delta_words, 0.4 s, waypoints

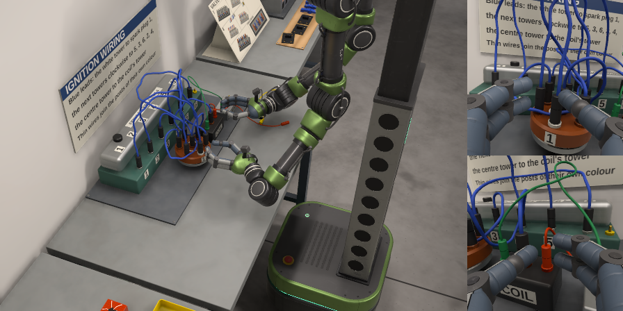R -36 1323 1673, -100 -1 2, 2 -4 100, 16, tips 0 -17 144, 12 16 146, -12 16 146. L -72 1284 1413, -87 -16 47, 47 0 88, 28, tips 0 23 146, 12 -22 147, -12 -22 147. Base. Camera 1420, 0 68 73, 100 0 0

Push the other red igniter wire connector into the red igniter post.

R right 73 up 23 near 1 tipleft 2 open 3t500498501i500501500m500502501 L right 0 close 1t500500500i500501500 B500500500
